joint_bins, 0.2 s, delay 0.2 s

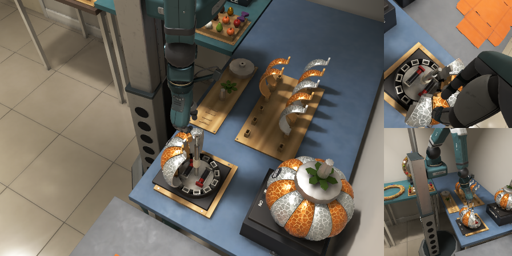R joints 72 36 135 -3 23, 193 -317 233, 11 43 -89, -4 -90 -44, 7, tips 15 31 124, 15 62 125, 6 44 72. Torso joints 935. Base. Camera 419 -864 978, -23 56 -79, 92 38 0

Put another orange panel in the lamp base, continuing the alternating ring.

102 126 128 146 74 19 128 128 128 128 128 128 128 128 128 128 128 128 128
